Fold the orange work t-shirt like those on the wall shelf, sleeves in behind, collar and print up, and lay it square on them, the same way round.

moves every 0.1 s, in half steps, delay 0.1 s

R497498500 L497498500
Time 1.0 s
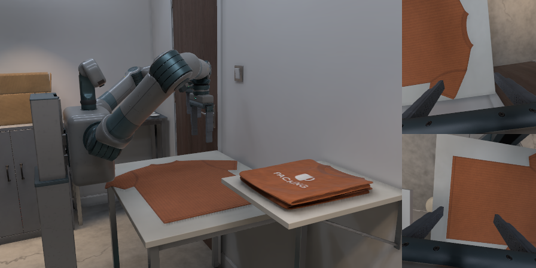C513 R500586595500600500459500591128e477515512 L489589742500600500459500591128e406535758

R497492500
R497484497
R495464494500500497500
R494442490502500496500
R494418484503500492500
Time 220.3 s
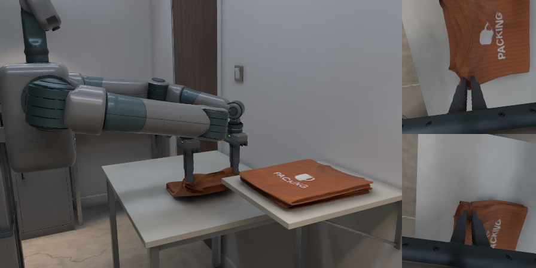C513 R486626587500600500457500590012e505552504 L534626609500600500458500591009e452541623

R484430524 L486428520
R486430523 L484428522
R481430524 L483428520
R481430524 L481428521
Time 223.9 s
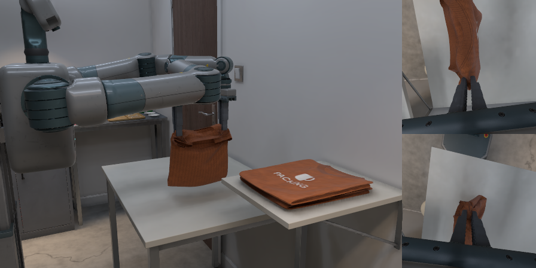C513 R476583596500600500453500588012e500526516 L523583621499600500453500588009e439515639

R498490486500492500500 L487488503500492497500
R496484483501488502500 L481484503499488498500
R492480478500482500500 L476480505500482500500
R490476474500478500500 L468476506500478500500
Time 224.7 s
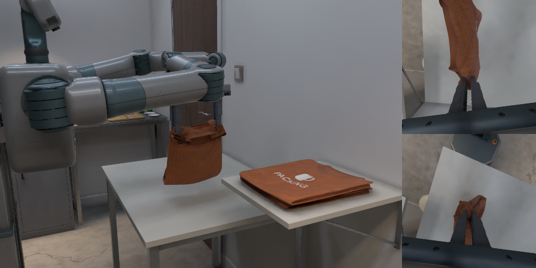C513 R474578590500600500437500578012e503524512 L515578623501600500437501578009e433511645

R491474463500468500500 L451474505500468503500
R490476464500468500500e510470472 L450476504501468502500
R491478465500468500500e509458471 L449478502501468502500
R491480465500470500500e509462471 L446480502500470500500
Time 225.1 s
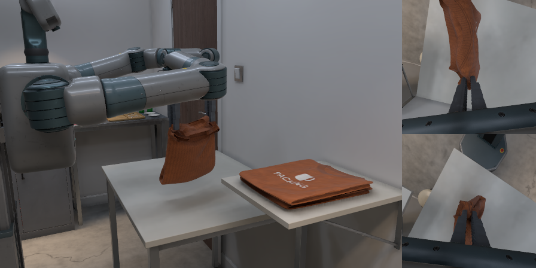C513 R473574585500600500425500566012e504522508 L508574624500600500425500566009e427509649

R491482465498470501500e510482472 L445482500500470500500
R493484464498470501500e510492475 L446484499500470500500
R494486466498468501500 L445486495500468500500
R494488466500468500500 L444486493498468501500
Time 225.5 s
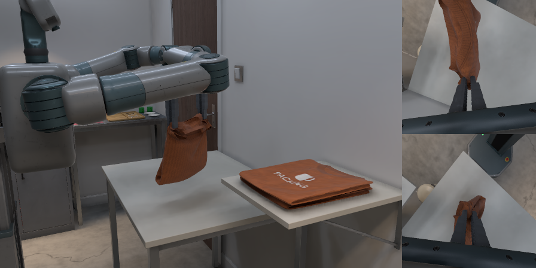C513 R472572580500600500415500552011e506516504 L500572625501600500415501553009e420506654

R494488463500468500500 L441486490498468501500
R494488463500468500500 L441486487498468501500
R494488463500468500500 L440488486500468500500
R495490464500468500500 L442490485500468500500
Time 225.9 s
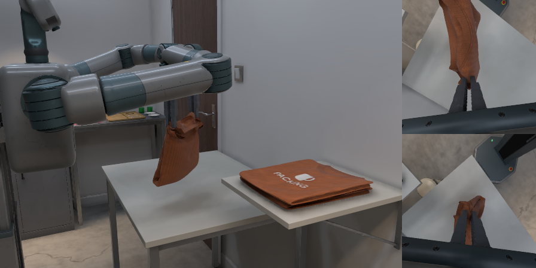C513 R471570575500600500407500537011e507516500 L491570624501600500407501537009e413505658

R497490466500468500500 L440490483501468502500e465486515
R497492469500468500500 L442490482500470503500e466486513
R499492469500468500500e507490475 L442492482500468503500
R501492470500468500500e505472472 L443492480500468500500
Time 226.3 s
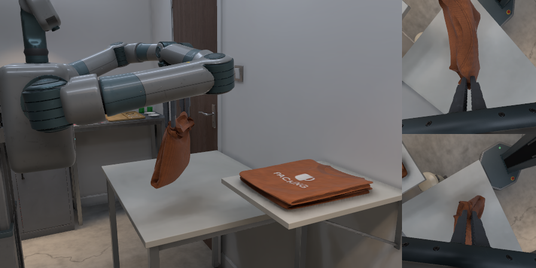C513 R471569570500600500402500520011e509516496 L481569622501600500402500520009e406503661

R502492472500468500500e505472472 L443492480500468500500
R502492475500468500500 L442492479500468500500
R503494476500468500500 L443494478498468501500
R503494476500468500500 L445494476498466501500
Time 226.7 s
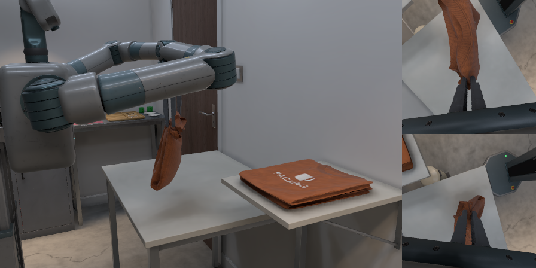C513 R472568566500600500400500502011e510512492 L472568619501600500400501503008e400501663

R504494478500466500500 L446496475498466501500
R506494479500466500500 L445494473500466500500
R507496481500466500500 L445494473500468500500
R507496483500468500500 L445494471500468500500
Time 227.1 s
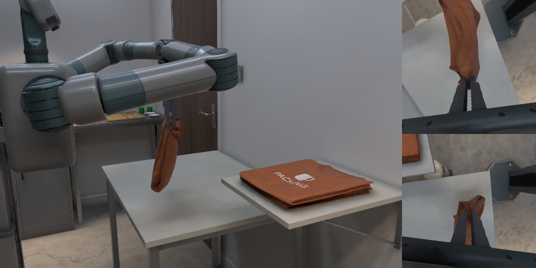C513 R473567563500600500401500484011e511513489 L464568615501600500401501484008e395500665

R507496483500468500500 L449496472501468502500
R507496486500470500500 L454496471501470502500e484486500
R506496489500474500500 L462496475500474503500
R505496490500480500500 L468496478498478501500
